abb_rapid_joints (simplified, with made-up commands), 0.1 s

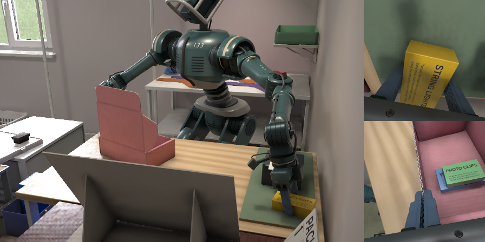R joints 52 27 -58 92 -87 70 -52, 450 17 67, -13 73 -67, 98 18 0, 2. L joints 68 66 -74 37 73 -78 80, 415 722 25, -8 25 -97, -95 -30 0, 59. Torso joints 299. Base. Camera 1232 1168 594, -63 -70 -34, -74 68 -2
T_ROB_R: MoveAbsJ [52.0,27.3,-57.9,92.0,-87.1,69.7,-51.9], v10, fine, tool0;
T_ROB_R: g_MoveTo 2.3;
T_ROB_L: MoveAbsJ [67.9,66.2,-73.7,37.4,72.7,-77.7,80.5], v10, fine, tool0;
T_ROB_L: g_MoveTo 58.8;
Set_torso [299.0];
Set_base [0.0,0.0,0.0];

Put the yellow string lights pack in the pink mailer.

T_ROB_R: MoveAbsJ [51.9,27.5,-57.8,92.1,-87.0,69.6,-52.1], v10, fine, tool0;
T_ROB_R: g_MoveTo 0.0;
T_ROB_L: MoveAbsJ [70.1,68.1,-73.3,41.0,71.5,-80.6,81.6], v150, fine, tool0;
T_ROB_L: g_MoveTo 57.4;
